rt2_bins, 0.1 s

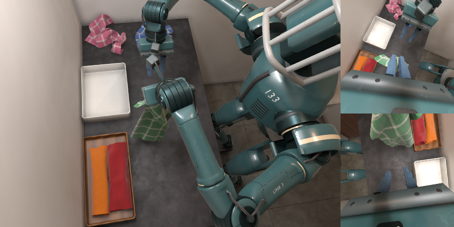R 435 -142 278, 4 42 -90, 99 7 8, 34. L 448 -12 389, 11 -57 -81, -98 -18 0, 9. Camera 511 372 1063, -12 -40 -91, -99 15 6

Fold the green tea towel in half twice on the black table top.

0 127 126 128 131 127 126 175 128 129 132 126 127 128 243
